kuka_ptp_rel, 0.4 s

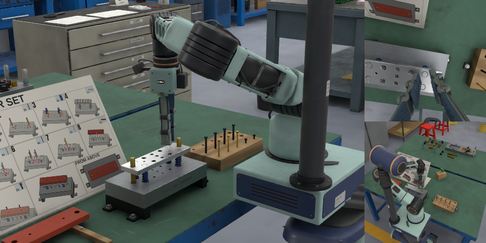R joints -92 66 -106 131 61 86 -66, 334 117 962, 0 -1 -100, 42 -91 1, 21. Torso joints 320. Base. Camera -624 1220 1484, 60 -73 -32, -77 -63 -1

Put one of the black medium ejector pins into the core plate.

PTP_REL {A1 8.10, A2 -2.82, A3 -4.09, A4 -0.18, A5 -4.39, A6 0.88, A7 -1.14}
GRIP(22.0)
